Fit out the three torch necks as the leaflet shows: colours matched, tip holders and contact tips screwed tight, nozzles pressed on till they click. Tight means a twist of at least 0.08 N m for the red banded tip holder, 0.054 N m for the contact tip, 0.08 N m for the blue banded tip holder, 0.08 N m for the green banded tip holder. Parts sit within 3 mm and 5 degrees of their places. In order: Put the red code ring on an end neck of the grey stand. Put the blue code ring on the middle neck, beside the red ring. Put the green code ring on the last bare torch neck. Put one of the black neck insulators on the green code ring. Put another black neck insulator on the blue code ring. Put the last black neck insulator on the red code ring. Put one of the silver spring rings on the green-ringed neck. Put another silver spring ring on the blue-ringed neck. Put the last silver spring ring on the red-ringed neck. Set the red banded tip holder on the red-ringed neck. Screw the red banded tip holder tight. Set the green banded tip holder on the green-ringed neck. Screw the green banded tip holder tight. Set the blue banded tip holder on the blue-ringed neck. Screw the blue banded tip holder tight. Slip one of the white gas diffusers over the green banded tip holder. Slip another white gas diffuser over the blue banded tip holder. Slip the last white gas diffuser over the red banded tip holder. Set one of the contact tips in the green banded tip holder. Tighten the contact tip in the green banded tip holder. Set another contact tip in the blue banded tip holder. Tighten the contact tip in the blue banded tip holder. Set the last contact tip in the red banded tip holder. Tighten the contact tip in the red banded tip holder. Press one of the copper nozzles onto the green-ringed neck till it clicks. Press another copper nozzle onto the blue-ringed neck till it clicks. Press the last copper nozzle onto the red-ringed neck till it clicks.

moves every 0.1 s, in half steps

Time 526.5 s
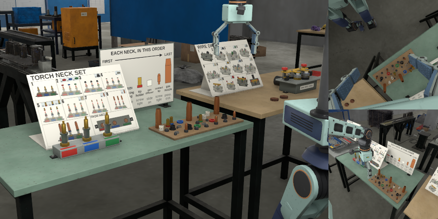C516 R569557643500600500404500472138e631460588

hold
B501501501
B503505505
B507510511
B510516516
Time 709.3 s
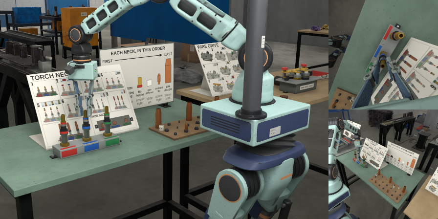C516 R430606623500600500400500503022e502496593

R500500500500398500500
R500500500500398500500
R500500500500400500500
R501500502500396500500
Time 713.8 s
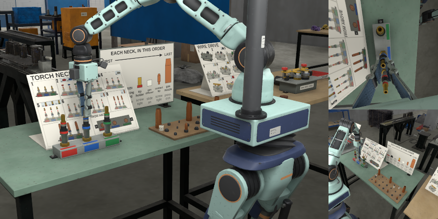C516 R430607623499600500569500428013e507496612

R499498498500602500500
R499498498500602500500
R499498498500604500500
R499498498500602500500
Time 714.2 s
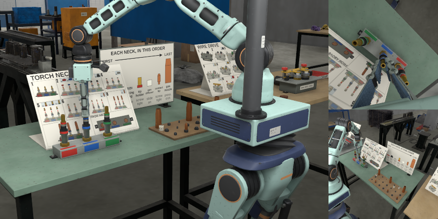C516 R430607623500600500499500400013e505495606

R498498499500600500500
R498498499500602500500
R497498497500602500500
R497498497501600502500
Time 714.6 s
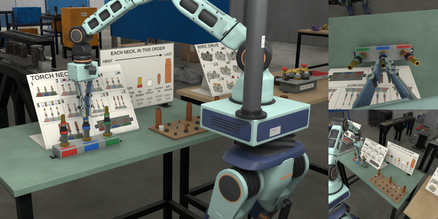C516 R430607623500600500429500430013e503496600

R497498497501600502500
R497496497501600502500
R497496497500602500500
R497496497501604502500
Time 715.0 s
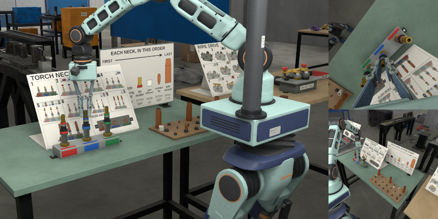C516 R430607623500600500400500498013e502496594

R497496497501602502500
R497496497501596502500
R498496499500560500500
R500496500501522502500
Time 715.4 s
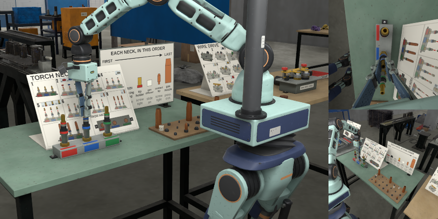C516 R430607623500600500418500558013e500497589

R500496500
hold
R500496500500502500500
R500496500500512500500
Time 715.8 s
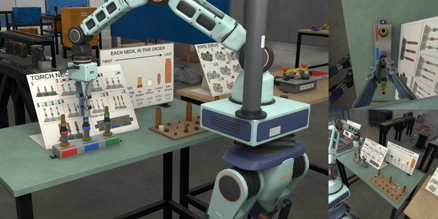C516 R430607623500600500420500560013e501497589

R500496500500520500500
R500496500500516500500
hold
hold
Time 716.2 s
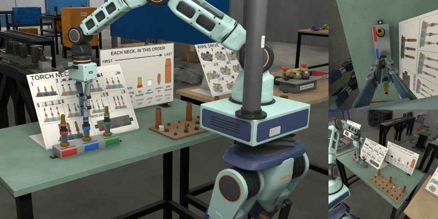C516 R430607623500600500426500567013e500497589

R500498500500500500515
hold
R502500499
hold
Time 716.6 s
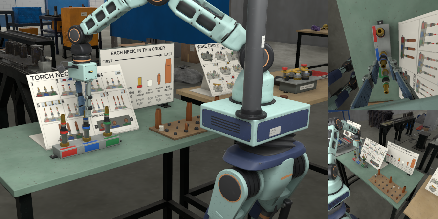C516 R430607623500600500426500567028e500497589

R502498499
R500484500
R502468501
R511458507500492500500e515478495
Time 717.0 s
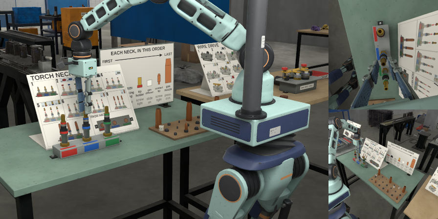C516 R430602623500600500425500566028e501496588

R524460516500480500500
R550470535500466500500
R577486556500452500500
R594500570500444500500
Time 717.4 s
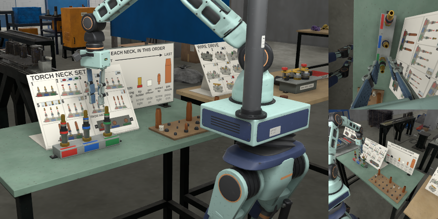C516 R443597632499600500409499542028e509487591

R601510574499440498500
R603518572499438498500
R600526570499438498500
R600532570499438498500
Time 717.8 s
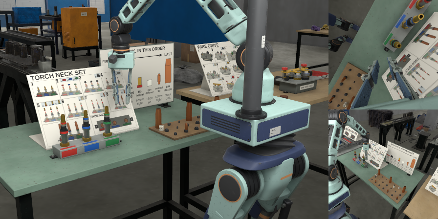C516 R465601647499600500400499496028e519480602

R601538572499436498500
R598544571500436500500
R598550569502436499500
R592560564502438499500
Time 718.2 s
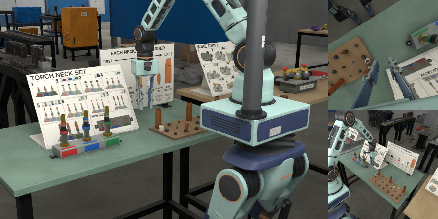C516 R486611662499600500413500451028e527479615

R587570560499440498500
R569576548499458498500
R548572534500478500500
R524550516502490499500
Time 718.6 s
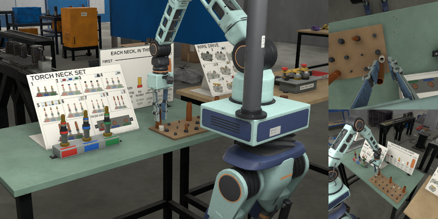C516 R499627671500600499429499430028e531486630

R508528506
R501514502
hold
R500502500
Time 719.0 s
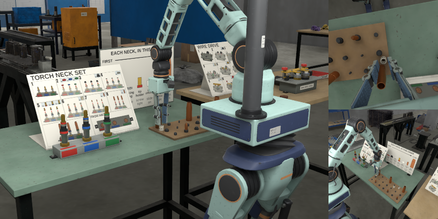C516 R500630672500600500430500429028e529488632

hold
hold
hold
R498508501
R498518501
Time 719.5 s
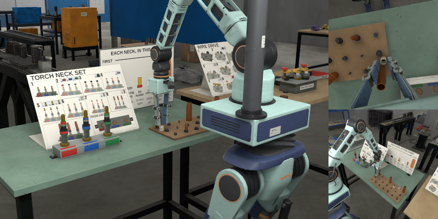C516 R500631672500600500430500429028e529489632

R498522501
R500520500
R502514499
R500508500
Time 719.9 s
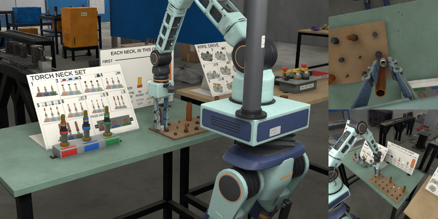C516 R499635672500600500429500429028e528491634

R500504500
hold
R500500500500500500472
hold
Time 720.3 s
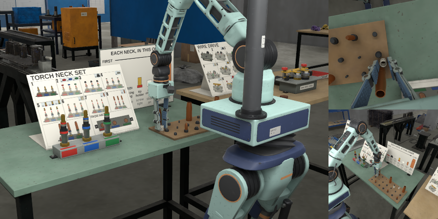C516 R499635672500600500429500429026e528492634

hold
hold
hold
hold
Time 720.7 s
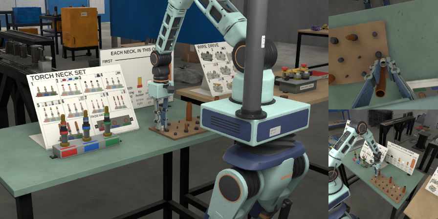C516 R499635672500600500429500429019e528492634

hold
hold
R500488500
R500474500
R499456498
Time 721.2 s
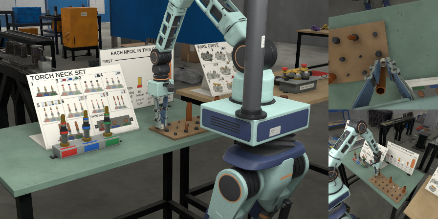C516 R499632672500600500429500429019e528490633

R496442495501500502500
R481430487503500503500
R463426473504500505500
R445430462506500505500
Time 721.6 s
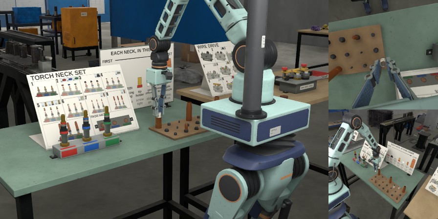C516 R495618669497600502430500429019e533481625

R434440453506500505500
R428452448506500505500
R426458447506500507500
R423462446504500507500
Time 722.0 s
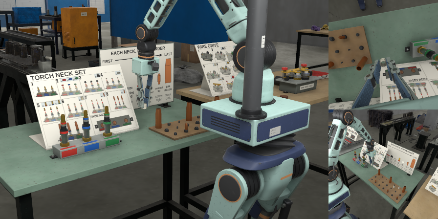C516 R481607658493600507429500429019e531475613

R419464445504500507500
R419470445506500507500
R418474441506500507500
R420478442506500507500
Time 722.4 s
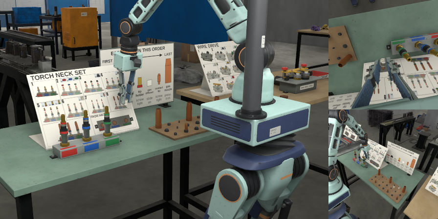C516 R463600646489599511429500429019e527474603

R428484446504500505500
R441490457503500503500
R458496471
R479500485501500502500
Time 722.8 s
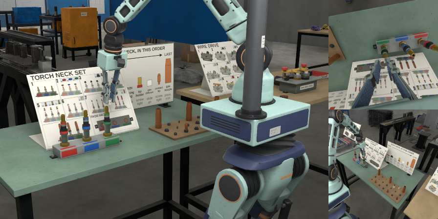C516 R450597637487598514429501429019e522476597

R494502495
hold
R500500500
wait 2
R500502500
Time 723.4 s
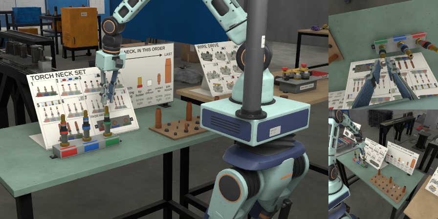C516 R449598636486598514429500429019e522476597

R498506501
R498510501
R500510500
R500506500
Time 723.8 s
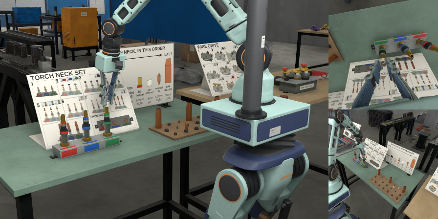C516 R449599636486598514429500429019e521477598

R498502501
R497500503
R497502503
R497502503498500499500
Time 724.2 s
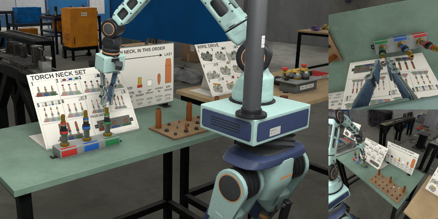C516 R449600636486598514429500429019e521477598

R495502504494500493500
R495504504488500489500
R495508506488498489500
R497510503489498491500
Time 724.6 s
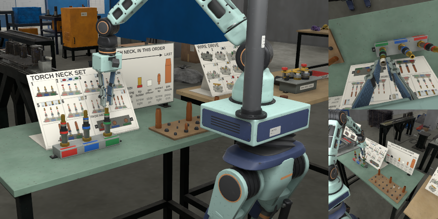C516 R448600637494600506429500429019e517481602

R497510503489500491500
R499510502492500494500
R500512500495500497500
R500512500
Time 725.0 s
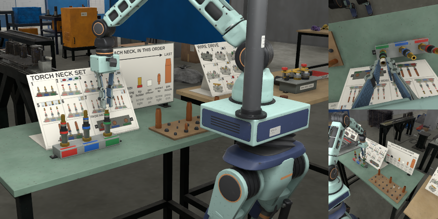C516 R448602637499600500430499429019e514485606

R500512500
R500512500
R500510500
R500510500
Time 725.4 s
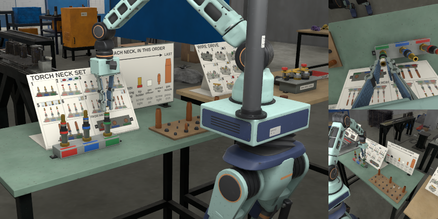C516 R448605637499600500430499429019e513486606

R500506500
R500504500
hold
hold
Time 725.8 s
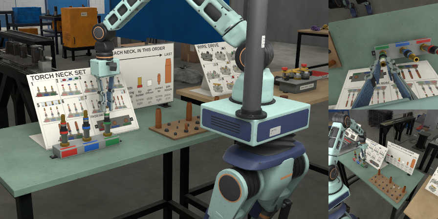C516 R448606637499600500430499429019e513487606

R500500500499500498510
hold
hold
hold
R500498500
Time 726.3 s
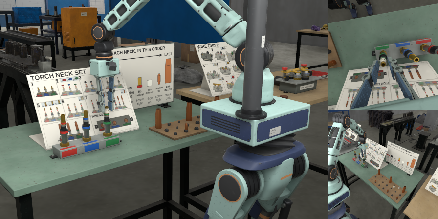C516 R448606637500600500430500429029e513487606

R500484500
R501466502
R511452509
R527448519
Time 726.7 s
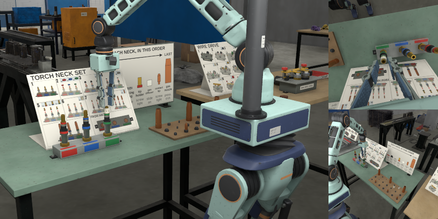C516 R448600638500600500430500429029e516484606

R556458542
R581472562500500500500
R598488575
R602500576
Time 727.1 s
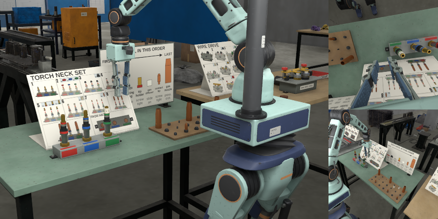C516 R464593650499600500430500429029e526477609

R605508579
R602512578
R603516580
R603520580
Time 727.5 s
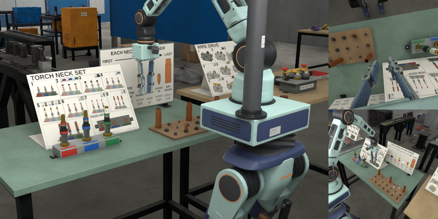C516 R487596667499600500430499429029e536474616

R602524576
R604526577e524508539
R602528578
R602530578
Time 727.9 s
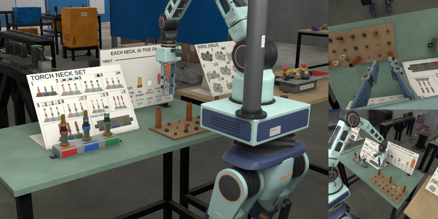C516 R509601684500600500430499429029e542476625

R600534577
R602538578
R600542577
R596546572
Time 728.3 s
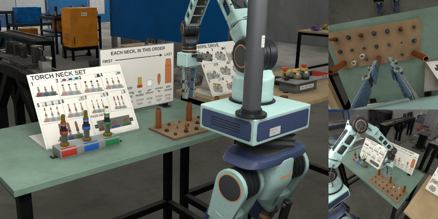C516 R531609701500600499430499429029e549482638

R588552564
R577558556
R547562538
R522564518
